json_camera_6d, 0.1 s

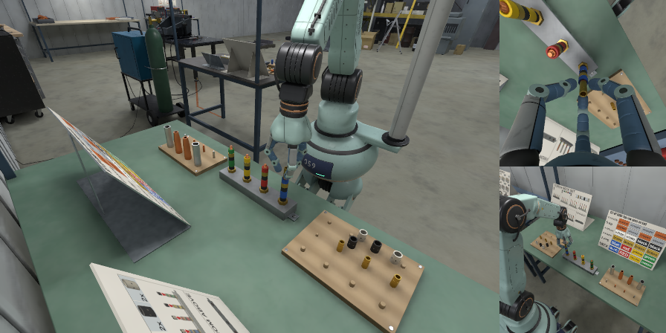R 92 7 627, -2 83 56, 89 27 -37, 22, tips 0 -19 147, 16 10 147, -16 10 147. Base. Camera 496, 2 -83 -56
{"arm": {"position": [0.092, 0.007, 0.627], "rotation": [0.451, -0.488, 0.747, 0.892, 0.265, -0.366], "gripper": 0.022, "thumb": [0.000, -0.019, 0.147], "index": [0.016, 0.010, 0.147], "middle": [-0.016, 0.010, 0.147]}, "base": [0.000, 0.000, 0.000]}

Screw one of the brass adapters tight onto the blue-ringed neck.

{"arm": {"position": [0.092, 0.007, 0.627], "rotation": [-0.003, -0.554, 0.832, 1.000, 0.012, 0.012], "gripper": 0.022, "thumb": [0.000, -0.020, 0.146], "index": [0.016, 0.010, 0.147], "middle": [-0.016, 0.010, 0.147]}, "base": [0.000, 0.000, 0.000]}
